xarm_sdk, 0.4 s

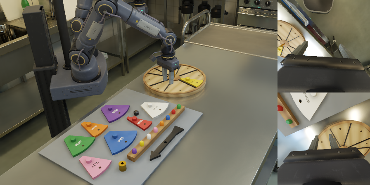R 462 -354 948, 0 0 -100, -46 89 0, 36. L 413 113 1078, 0 0 -100, 0 100 0, 110. Base. Camera 147 -1597 1666, 11 85 -52, 98 -17 -6
right.set_servo_cartesian([462.5, -354.5, 948.4, 179.9, 0.2, -152.8])
right.set_gripper_position(280)
left.set_servo_cartesian([413.1, 113.3, 1078.1, 179.9, -0.2, 180.0])
left.set_gripper_position(850)
base.move(0.0, 0.0, 0.0)

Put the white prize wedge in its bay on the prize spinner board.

right.set_servo_cartesian([382.3, -413.3, 942.9, 180.1, -0.2, -145.3])
left.set_servo_cartesian([413.0, 113.2, 1078.1, 179.9, 0.0, 180.0])
base.move(-0.1, 0.1, 0.0)
